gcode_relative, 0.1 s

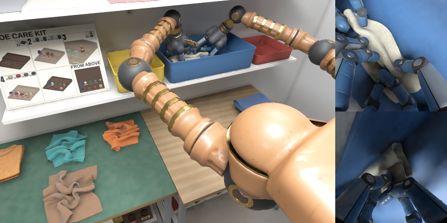R 951 -90 388, 42 38 -82, -89 0 -46, 13, tips 0 -11 179, -20 0 142, -2 21 180, -47 0 178. L 951 45 394, 42 -35 -84, -89 0 -45, 13, tips 0 22 180, 47 0 179, 0 -11 179, 20 0 142. Base. Camera -96 506 920, 72 -27 -64, -34 -94 1

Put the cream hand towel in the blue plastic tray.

T1 G91 G1 X-3.3 Y-0.5 Z-0.2 A-0.1 B0.4 C0.0 S9.3
T2 G91 G1 X-3.3 Y-0.1 Z-0.3 A0.0 B0.0 C0.0 S9.4
